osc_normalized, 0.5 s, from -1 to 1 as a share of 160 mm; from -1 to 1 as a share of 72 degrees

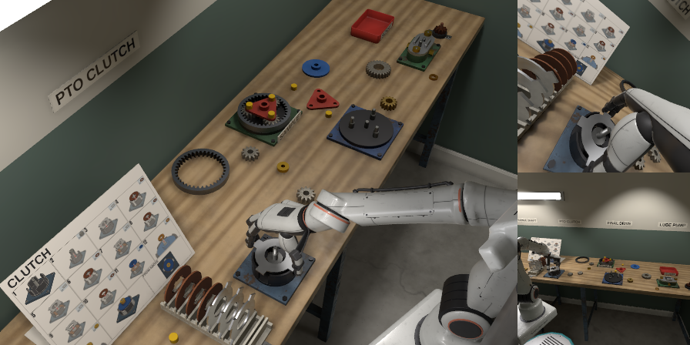R 471 227 70, 0 1 -100, 98 21 0, 125, tips 21 -6 177, 33 140 178, 9 140 178, -15 60 79, -31 60 72. Base. Camera -159 778 1275, 53 -42 -73, -62 -78 0

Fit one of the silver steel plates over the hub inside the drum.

[-0.003, 0.000, 0.004, 0.000, 0.003, 0.088, -0.62, 0.000, 0.000, 0.000, 0.000, 0.000, 0.000, 0.000, 0.000, 0.000, 0.000, 0.000, 0.000, 0.000, 0.000, 0.000, 0.000, 0.000, 0.000]
